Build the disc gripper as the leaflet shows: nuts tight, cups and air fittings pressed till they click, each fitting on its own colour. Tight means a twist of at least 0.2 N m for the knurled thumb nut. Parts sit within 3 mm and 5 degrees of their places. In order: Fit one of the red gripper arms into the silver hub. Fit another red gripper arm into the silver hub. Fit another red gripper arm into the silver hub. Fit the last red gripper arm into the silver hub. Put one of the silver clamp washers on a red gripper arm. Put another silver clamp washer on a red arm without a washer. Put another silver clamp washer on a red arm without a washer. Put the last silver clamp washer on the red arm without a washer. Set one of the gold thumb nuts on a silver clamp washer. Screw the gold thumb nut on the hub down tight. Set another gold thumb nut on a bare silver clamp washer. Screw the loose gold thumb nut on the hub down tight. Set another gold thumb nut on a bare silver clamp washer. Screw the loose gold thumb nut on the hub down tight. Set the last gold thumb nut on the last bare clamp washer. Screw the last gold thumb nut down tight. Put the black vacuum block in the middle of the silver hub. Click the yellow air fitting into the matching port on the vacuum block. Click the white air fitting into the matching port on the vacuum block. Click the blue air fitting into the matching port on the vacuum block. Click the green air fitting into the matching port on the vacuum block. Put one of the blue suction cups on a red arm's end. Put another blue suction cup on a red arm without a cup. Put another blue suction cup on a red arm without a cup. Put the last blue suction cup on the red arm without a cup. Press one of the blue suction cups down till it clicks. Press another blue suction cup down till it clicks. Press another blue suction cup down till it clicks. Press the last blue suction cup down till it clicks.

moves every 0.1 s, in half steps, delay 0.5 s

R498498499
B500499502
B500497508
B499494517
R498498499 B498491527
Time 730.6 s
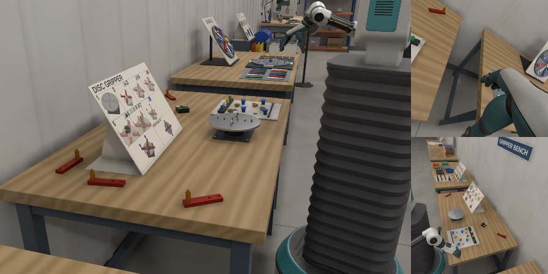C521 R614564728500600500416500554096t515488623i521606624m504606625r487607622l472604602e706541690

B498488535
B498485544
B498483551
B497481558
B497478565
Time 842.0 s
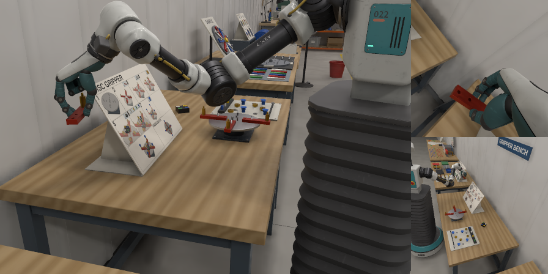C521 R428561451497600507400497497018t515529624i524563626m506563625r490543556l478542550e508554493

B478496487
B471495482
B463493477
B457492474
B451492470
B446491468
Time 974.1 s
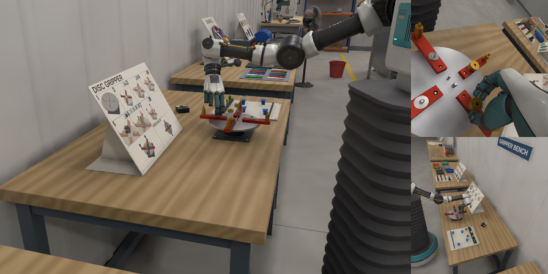C521 R514603588500600500509500400024t515526625i524566625m507566626r490540566l479539559e578545577

R504496501502570501500t502517496i499494498m499493497
R504496498502586501500i499493498r500500497l501500497
R505496496499596502500t502514496m500492497r500500497
R505496496499600502500r500500497l501501498
R503496495499602502500r500500497l500500498
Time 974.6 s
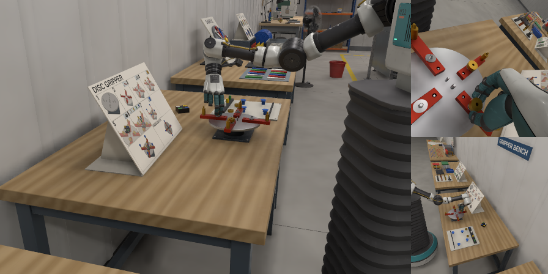C521 R514602588501600501500501400021t515526624i524563626m507562626r490540566l479539559e581548579

R503496495499604502500
R503496495499604502500t504514496r500501497l500500498
R503496495502608501500
R501496496502612501500
R501496496502614501500r499501498l500501498
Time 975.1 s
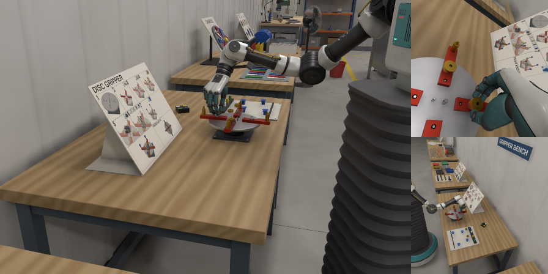C521 R514602588501600501436501423019t514529624i524563625m506563626r490540561l479539556e604562589

R502496497500620500500
R502496497500622500500
R501496496501620498500r500502499l500501499
R501496496503620499500
R501496496501620498500
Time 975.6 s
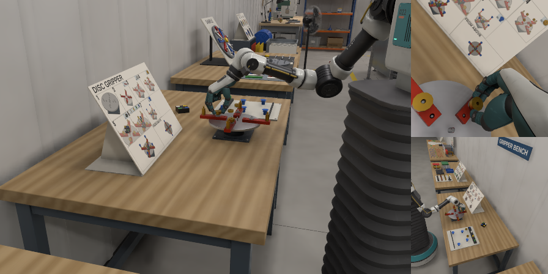C521 R514603588501600500400501503019t514529624i524563625m506563626r490541558l479540553e615573582

R501494496501620498500
R501494496501620498500
R501494496502616497500
R499494497501614498500
R499494497501602498500
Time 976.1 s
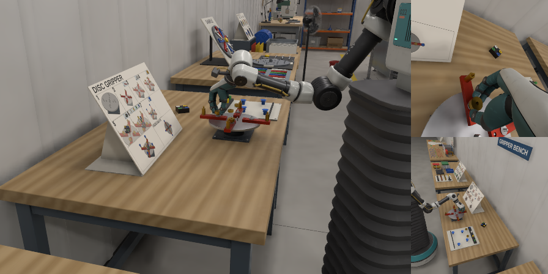C521 R514603588500600498449501586019t515529624i524563625m506562626r490543556l478541551e604577558

R501494498500588500500
R501494498498570499500
R501494498498542499500
R502494497500518500500
hold
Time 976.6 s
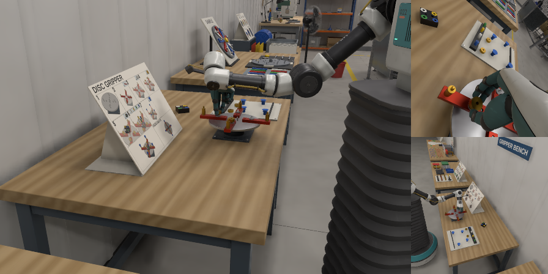C521 R514603588499600499544501590019t515529624i524563625m506562626r490543556l478542551e582561549

R502494497500500500500
hold
hold
Rt502513497
R501494498500496500500t501506499i499497499m500496499
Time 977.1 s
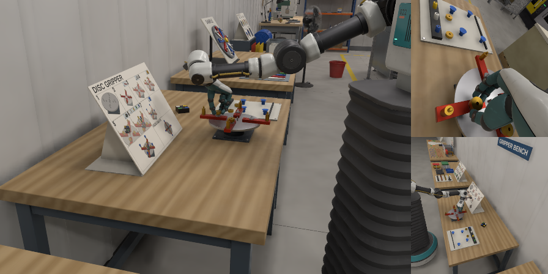C521 R514603588499600500582501558019t515529624i524563625m506562626r490543556l478542551e570544550

R501494498500490500500t500499500i500501500m500501500
R501496498500472500500t500498500i500502500m500502500
R501496498500452500500t500496500i500504500m500504500
R504496498500428500500t500496500i500504500m500504500
R504496498500410500500
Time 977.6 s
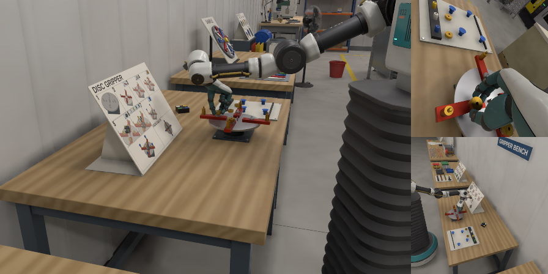C521 R514603588499600500582501558019t515529624i524563625m506562626r490543556l478542551e570544550

R504498498500394500500t500499500
R504498498502388501500m500502499r500499504l500499503
R504496498502384501500
R503496499502382501500r500498507l501498506
R503496499500380500500l501500504
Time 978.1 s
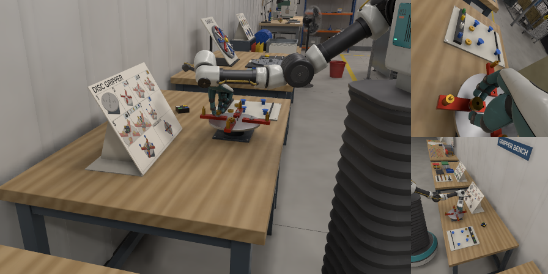C521 R514602588500600499554501584028t515524624i524568625m506568626r490543556l478542551e577555549

R503498499500380500500r500501503l500500503
R501496498500382500500r500500502l500500502
R501496498499382502500r500500502
R499496497497380501500
R501496498497380501500r500499501l501500501
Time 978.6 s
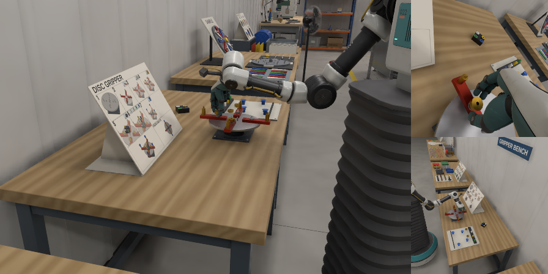C521 R514602588500600499461501592030t515524624i524569625m506570625r490541562l478540556e599574554

R501496498497386501500r500499501
R501496498497392501500l500499501
R499496497497394501500
R501496498498394499500
R500496500498396499500
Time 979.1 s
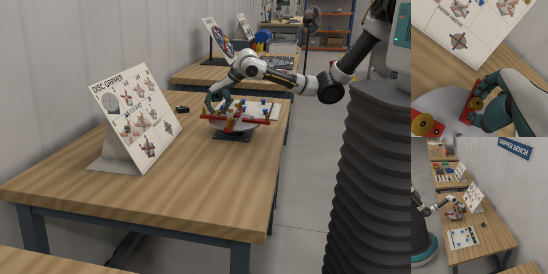C521 R514602588501600501401501515030t515524624i524569625m506570625r490541565l478540558e614576575

R500494500498398499500
R501494498498398499500
R502494497498406499500
R502494497498420499500
R502494497500436500500
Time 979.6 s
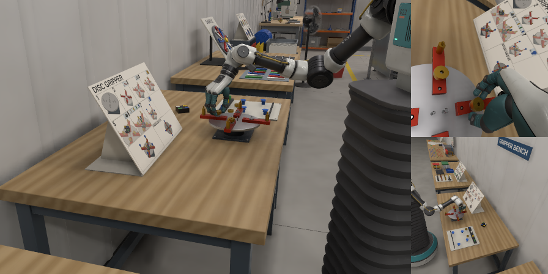C521 R514603588501600502428502430030t515524624i524569625m506570625r490540566l478539560e609564590

R505494496500460500500
hold
hold
R504494498501500498500
hold
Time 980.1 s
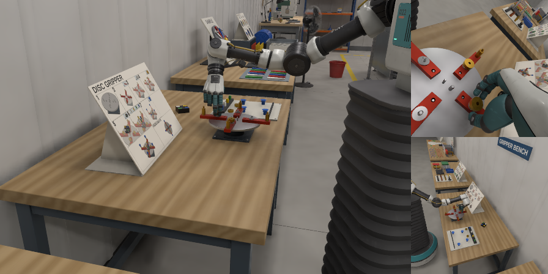C521 R514603588500600500496500400030t515524624i524569625m506570625r490540566l478539560e585551581

Rt500505500i500495500m500495500
hold
R504496498t500505500i500495500m500495500
Rt501500500i500495500m500495500
R504496498500502500500t500499500i500497500m500495500
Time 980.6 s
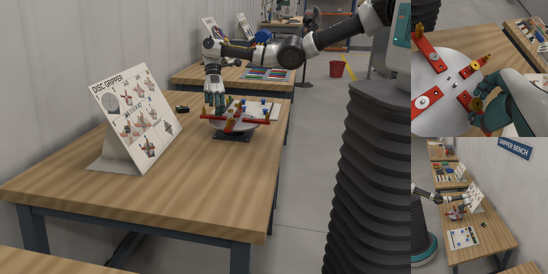C521 R514602588500600500509500400030t515524624i524569625m506570625r490540566l478539560e579545577

R504496498500504500500i500500499m500495500
R504496498500510500500t500505499i499497499m500499499
R504496501502528501500t501511498i499495499m500498499r500501498l501501498
R504498501502550501500r500500497
R506498499500572500500t501510497i499494498m500497498r500500497l501501497
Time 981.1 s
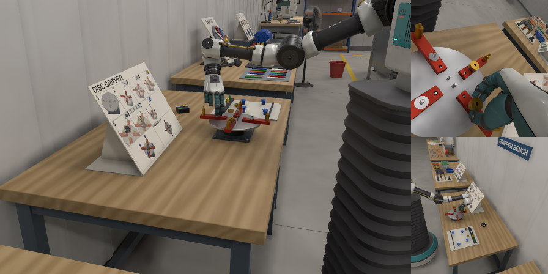C521 R514602588500600500509500400021t515527625i524564626m506563625r490540566l478539560e578544577

R504496498500586500500t502510498i499493498m499495498r500500497
R504496498499596502500t503511497i499492498m499494497r500500497l500500498
R504496498499600502500t504513497i499492498r500500497l500500498
R505496496499604502500t504514496m500494497r500500497l500500498
R503496495499604502500i498491497l500501498
